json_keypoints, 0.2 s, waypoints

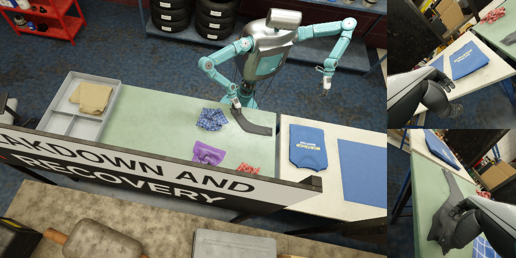R 321 -317 17, 7 1 -100, 98 21 7, 54, tips 14 12 124, 21 81 125, 4 81 125. L 462 279 223, 0 0 -100, -98 19 0, 44, tips 15 -18 124, 21 -76 125, 4 -76 126. Base. Camera 1135 -1037 1585, -42 19 -89, 32 95 5
{"right": {"points": [313.3, -318.3, 136.9, 285.1, -324.5, 14.7, 357.1, -309.0, 19.6], "thumb": [14.4, 12.3, 124.3], "index": [20.7, 81.1, 125.4], "middle": [3.8, 81.1, 125.5]}, "left": {"points": [461.9, 279.9, 342.8, 430.6, 285.5, 222.7, 493.0, 273.1, 222.8], "thumb": [14.9, -17.6, 124.3], "index": [21.5, -76.0, 125.4], "middle": [4.0, -76.4, 125.5]}, "base": [0.0, 0.0, 0.000]}

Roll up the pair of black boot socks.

{"right": {"points": [313.4, -319.0, 134.4, 288.3, -324.5, 12.3, 354.9, -310.3, 17.1], "thumb": [15.4, 16.7, 124.3], "index": [20.7, 78.1, 125.4], "middle": [3.8, 79.1, 125.5]}, "left": {"points": [462.4, 279.3, 342.8, 431.0, 285.1, 222.8, 493.5, 272.7, 222.8], "thumb": [15.0, -17.3, 124.3], "index": [21.4, -75.2, 125.3], "middle": [4.1, -76.0, 125.5]}, "base": [0.1, 0.0, 0.000]}
